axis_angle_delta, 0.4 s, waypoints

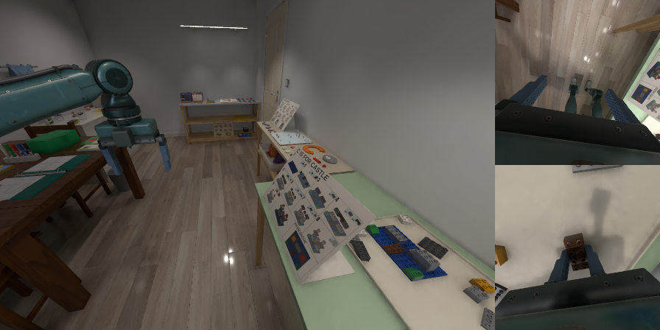R 23 -678 23, 0 -1 -100, 50 -87 1, 31. L 533 184 345, 0 0 -100, 0 -100 0, 110. Base. Camera 118 -17 570, 85 -16 -51, -19 -98 0

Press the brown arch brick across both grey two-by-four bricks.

right position: 0.9 0.0 2.9; rotation: -0.04 0.00 -1.00 1.4; gripper: 0.0
